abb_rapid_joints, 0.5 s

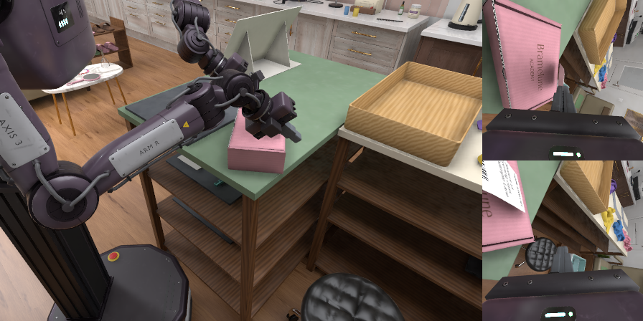R joints 13 9 -36 102 12 -63 -52, 590 -26 148, 72 15 -68, 69 -24 68, 0. L joints 87 54 -116 126 -24 -56 31, 504 125 175, 75 -13 -64, 63 -11 77, 0. Torso joints 850. Base. Camera 417 -625 544, 6 79 -61, 100 -6 1
T_ROB_R: MoveAbsJ [13.1,9.3,-36.2,101.8,12.0,-63.5,-52.4], vmax, fine, tool0;
T_ROB_R: g_MoveTo 0.0;
T_ROB_L: MoveAbsJ [87.0,53.9,-116.0,126.4,-23.7,-55.7,30.8], vmax, fine, tool0;
T_ROB_L: g_MoveTo 0.1;
Set_torso [850.1];
Set_base [0.0,0.0,0.0];

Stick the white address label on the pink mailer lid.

T_ROB_R: MoveAbsJ [21.4,19.5,-43.8,101.9,-3.5,-64.0,-26.3], vmax, fine, tool0;
T_ROB_L: MoveAbsJ [86.6,53.6,-118.0,125.6,-19.5,-55.9,28.0], vmax, fine, tool0;
T_ROB_L: g_MoveTo 0.3;
Set_base [0.0,-0.1,0.0];
